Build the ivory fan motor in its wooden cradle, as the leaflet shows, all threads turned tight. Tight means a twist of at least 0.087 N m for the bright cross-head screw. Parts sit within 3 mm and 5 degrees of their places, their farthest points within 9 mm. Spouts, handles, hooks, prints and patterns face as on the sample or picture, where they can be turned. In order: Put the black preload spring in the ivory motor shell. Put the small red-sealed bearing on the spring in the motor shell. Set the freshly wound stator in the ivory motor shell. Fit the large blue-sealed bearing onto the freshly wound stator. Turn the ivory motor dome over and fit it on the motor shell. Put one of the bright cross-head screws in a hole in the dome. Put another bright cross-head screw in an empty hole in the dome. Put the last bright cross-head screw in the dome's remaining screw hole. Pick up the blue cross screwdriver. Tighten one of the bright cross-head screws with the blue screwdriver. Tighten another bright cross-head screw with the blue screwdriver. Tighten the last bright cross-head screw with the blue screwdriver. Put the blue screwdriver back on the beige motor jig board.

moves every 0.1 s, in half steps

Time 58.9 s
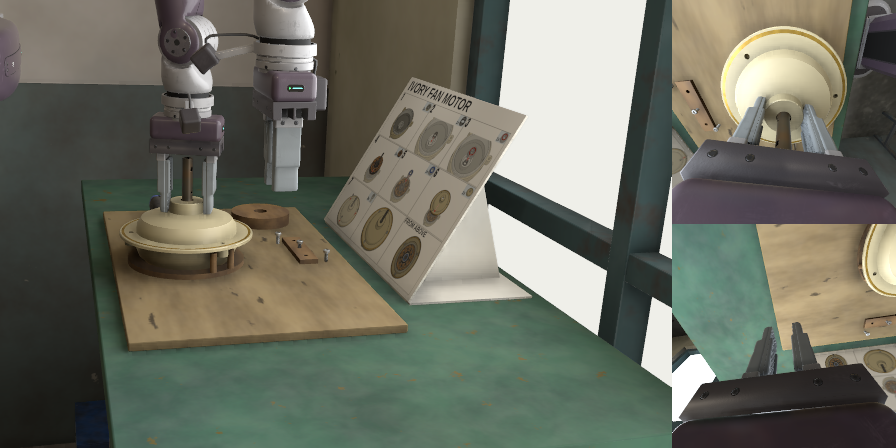C516 R487562499500600500467500594023e451444493 L454583552501600500400501500048e429461558

R510514562500474500500 L496498502
R516524580500464500500
R520532591500460500500 L496498502
R520536594501458498500 L496496502
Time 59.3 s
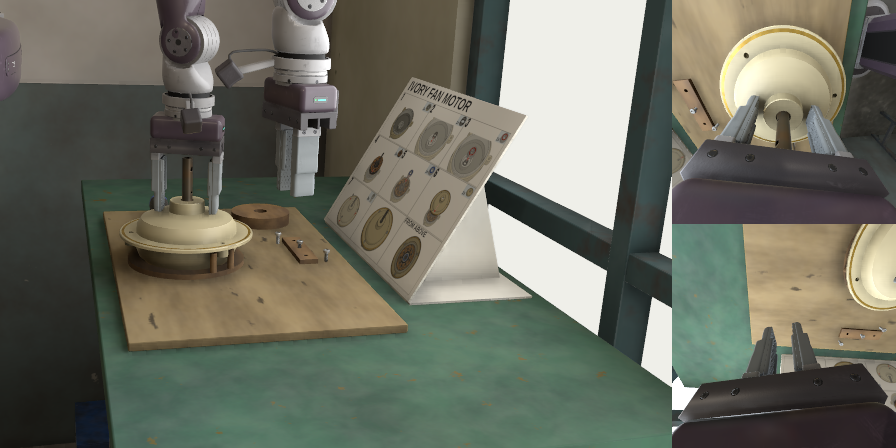C516 R491568516499600499444500583023e454451502 L453583552500600500400500499064e429461558

R518540592501458498500 L497480500
R520542591501458498500 L497458500
R518542589501458498500 L497430500
R520542591501458498500 L497412503500500500476
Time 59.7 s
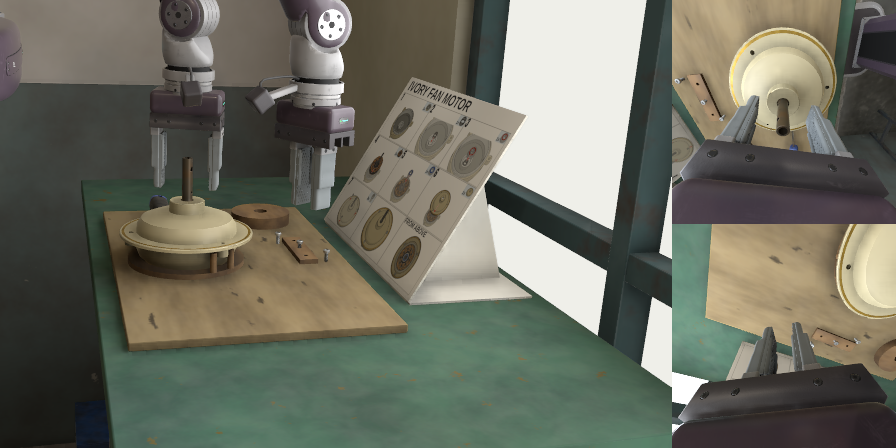C516 R496578535499600499421500561023e457462515 L453572552500600500400500499064e425454559

R520544591501458498500 L492414519500498500500
R521544589503458500500 L485428542500494500500
R519544585503458500500 L475462569499490502500
R517540581503462497500 L467496588499488502500
